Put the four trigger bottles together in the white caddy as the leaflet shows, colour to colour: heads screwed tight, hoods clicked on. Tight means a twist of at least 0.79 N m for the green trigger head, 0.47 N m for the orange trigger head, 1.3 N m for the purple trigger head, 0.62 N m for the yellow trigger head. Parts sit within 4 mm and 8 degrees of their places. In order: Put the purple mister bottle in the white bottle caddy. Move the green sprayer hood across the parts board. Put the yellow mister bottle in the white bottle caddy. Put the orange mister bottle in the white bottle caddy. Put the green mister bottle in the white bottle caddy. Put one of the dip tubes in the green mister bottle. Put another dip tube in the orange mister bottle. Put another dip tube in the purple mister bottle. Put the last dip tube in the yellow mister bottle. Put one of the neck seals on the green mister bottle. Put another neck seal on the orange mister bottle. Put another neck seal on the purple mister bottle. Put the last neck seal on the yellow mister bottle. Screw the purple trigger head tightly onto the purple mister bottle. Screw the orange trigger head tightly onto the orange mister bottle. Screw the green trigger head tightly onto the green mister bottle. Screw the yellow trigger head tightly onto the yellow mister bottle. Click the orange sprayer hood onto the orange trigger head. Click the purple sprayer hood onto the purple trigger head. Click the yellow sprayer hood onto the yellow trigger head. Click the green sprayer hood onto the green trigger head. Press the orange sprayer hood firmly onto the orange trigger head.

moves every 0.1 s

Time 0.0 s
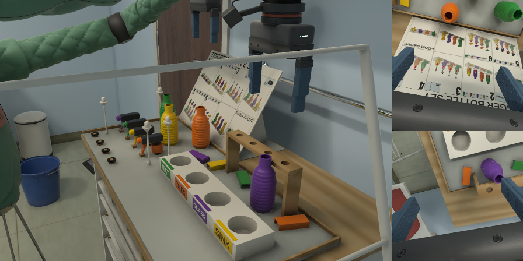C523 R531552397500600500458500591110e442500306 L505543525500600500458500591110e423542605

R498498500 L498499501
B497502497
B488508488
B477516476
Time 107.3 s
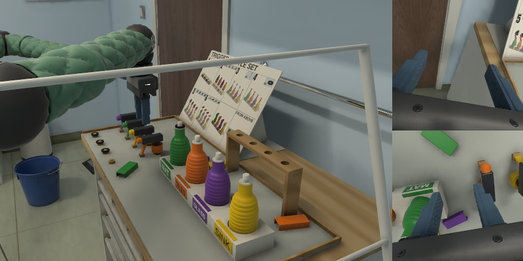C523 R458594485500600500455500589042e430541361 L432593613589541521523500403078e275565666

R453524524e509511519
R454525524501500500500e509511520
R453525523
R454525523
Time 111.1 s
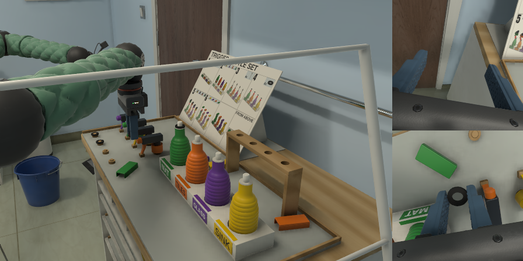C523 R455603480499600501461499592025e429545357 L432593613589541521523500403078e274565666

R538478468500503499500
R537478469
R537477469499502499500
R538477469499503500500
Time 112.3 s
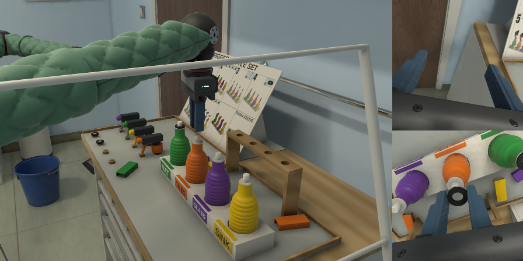C523 R498585445499600500471499596025e422541345 L432593613589541521523500403078e274565666

hold
hold
hold
hold
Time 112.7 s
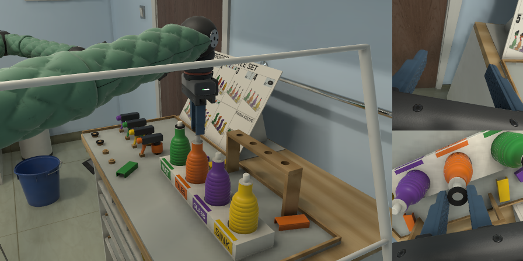C523 R498585445500600500471500596025e422541345 L432593613589541521523500403078e274565666

R499500499
R499502499501500500500
R498504499
R498504499
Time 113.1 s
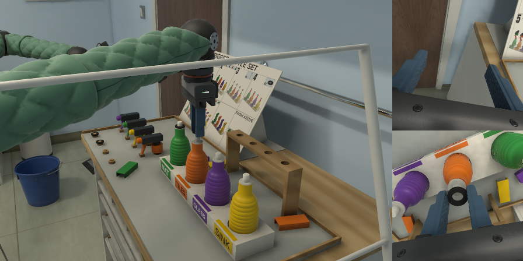C523 R498587445500600500471500596025e422542344 L432593613589541521523500403078e274565666

R498504499
R499504499
R499505498
R499504498
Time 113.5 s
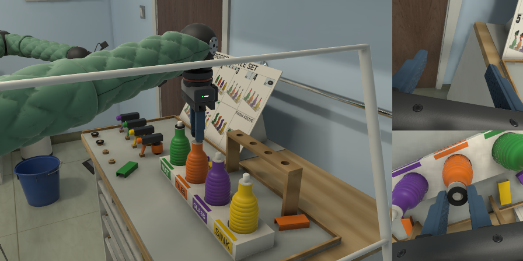C523 R498589445500600500471499596025e422543344 L432593613589541521523500403078e274565666

R499504499
R499504500
R499505500
R499504499
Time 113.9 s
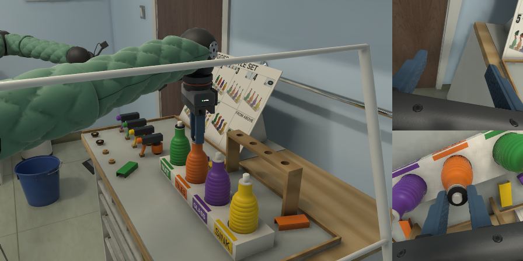C523 R498592445500600500471499596025e422544344 L432593613589541521523500403078e274565666

R499503499
R499499499
hold
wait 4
R499499498500500500517
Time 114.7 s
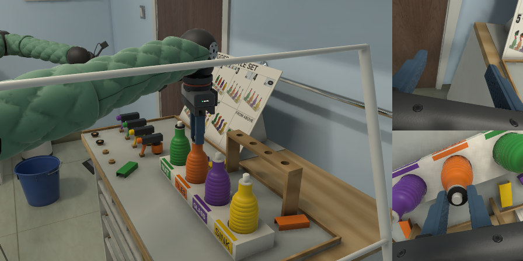C523 R498592445500600500471500596025e422545344 L432593613589541521523500403078e274565666

hold
hold
hold
R499498499
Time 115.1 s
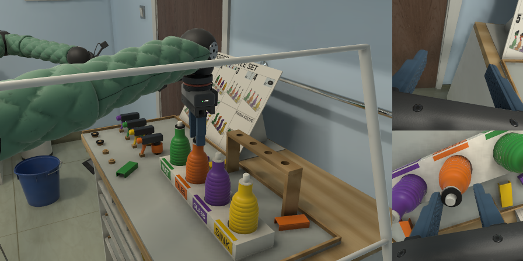C523 R498592445500600500471500596042e422545344 L432593613589541521523500403078e274565666

R498488500
R495477503501499500500
R483474513501498500500
R470482525500497500500
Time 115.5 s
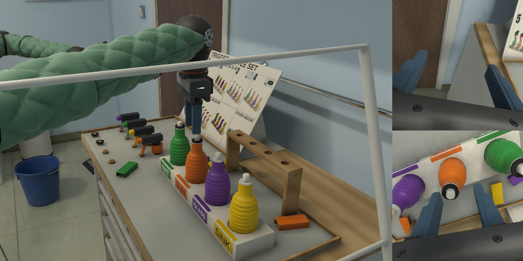C523 R494584449500600501469499595042e422542345 L432593613589541521523500403078e274565666

R462494532
R461505533500498500500e507498514
R461512533500498500500
R462514532500498500500
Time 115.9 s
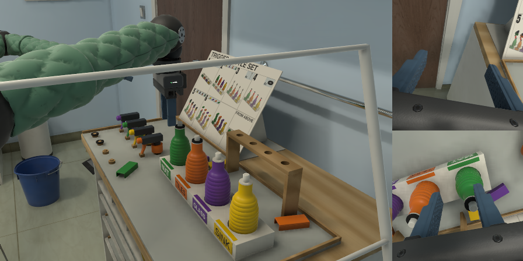C523 R478587464500600500466500594042e424540349 L432593614589541521523500403078e274565666

R460516533500498500500
R461514532500498500500
R460514534501497500500
R461515534e512506526
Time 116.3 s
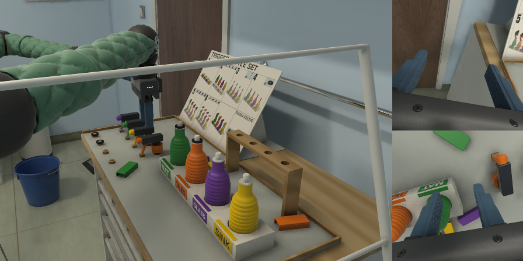C523 R462594479501600500463500593042e428542356 L432593613589541521523500403078e274565666

R461515532500498501500e512505528
R461514533500498501500e512504529
R462514532501498500500e511505530
R461515532501498500500
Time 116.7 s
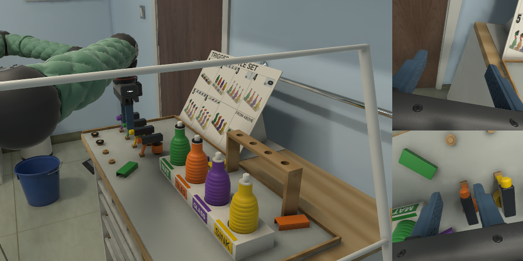C523 R446601493500600500461500592042e432543366 L432593613589541521523500403078e275565666

R461515532500498500500
R461514533500498500500
R462514533500498500500
R462516532
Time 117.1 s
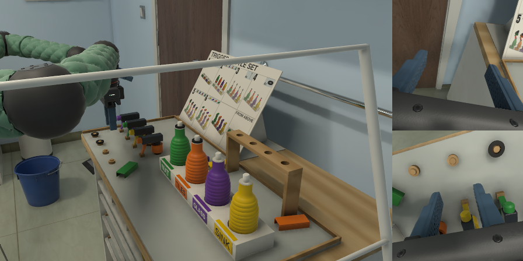C523 R431607508500600500458501591042e437545380 L432593614589541521523500403078e275565666

R463517531501498500500e508507541
R464520530501498500500
R475521520500498500500
R487522509500498501500
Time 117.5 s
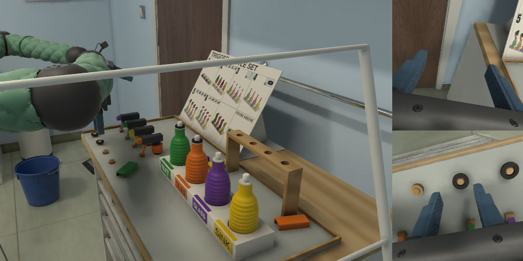C523 R418616519500600499456501590042e440548395 L432593614589541521523500403078e275565666

R496513502
hold
hold
hold
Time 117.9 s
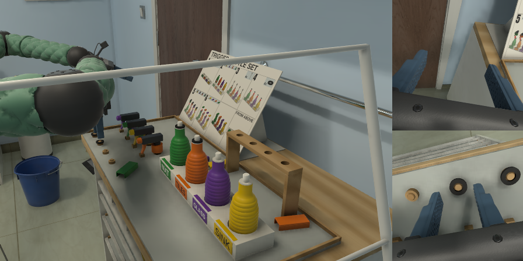C523 R418619519500600500455500589042e440551396 L432593613589541521523500403078e275565666

R499506500
R499513500
R500516499
R500513499501500499500
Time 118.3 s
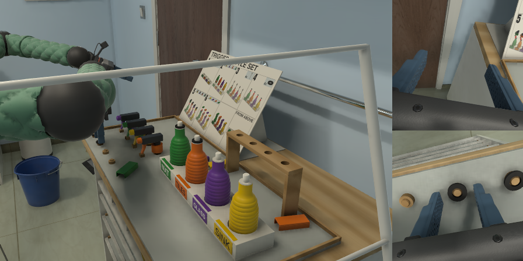C523 R418624520500600500455500589042e440554396 L432593614589541521523500403078e275565666

R499508499
hold
hold
hold
R499498499500500500460
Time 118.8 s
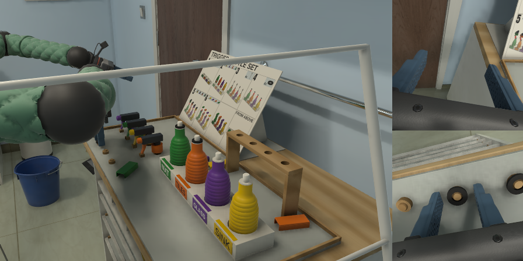C523 R418626520500600501455500589042e440555396 L432593613589541521523500403078e275565666

R499498499500500500460
R500499499500500500460
R500499499500500500471
hold
hold
